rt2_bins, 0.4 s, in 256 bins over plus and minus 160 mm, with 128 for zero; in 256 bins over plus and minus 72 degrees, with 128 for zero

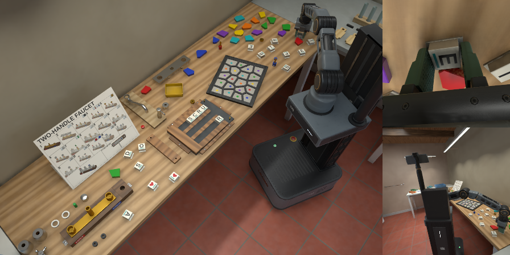R -197 -557 23, 1 -1 -100, -74 67 -1, 38. Base. Camera 1080 772 1419, -20 -54 -82, -93 37 -1

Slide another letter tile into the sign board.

0 128 128 131 128 128 128 196 128 128 128
